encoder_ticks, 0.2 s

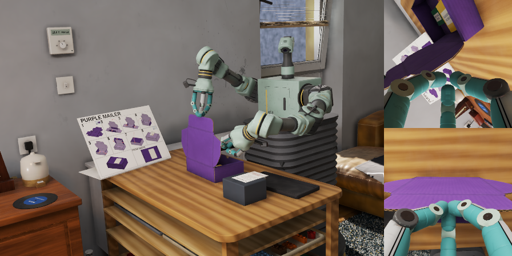R joints 120 0 -104 58 -102 107 -35, 592 23 1021, 21 -1 -98, -54 -83 -11, 0, tips 0 -7 147, 6 4 147, -6 4 146. L joints 81 34 -58 36 -99 124 52, 622 232 917, -6 -87 -50, 4 50 -87, 6, tips 0 11 147, 9 -6 146, -9 -5 146. Torso joints 206. Base. Camera 1606 1417 1312, -56 -81 -20, -81 58 -6
3416,2050,860,2709,889,3265,1647,0,0,-7,147,6,4,147,-6,4,146,2972,2433,1392,2461,923,3458,2639,6,0,11,147,9,-6,146,-9,-5,146,206,0,0,2048

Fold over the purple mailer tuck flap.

3423,2119,887,2973,811,3167,1895,0,0,0,144,-3,-1,143,2,-1,142,2975,2428,1388,2448,921,3463,2630,6,0,11,147,9,-6,146,-10,-6,146,206,0,0,2048
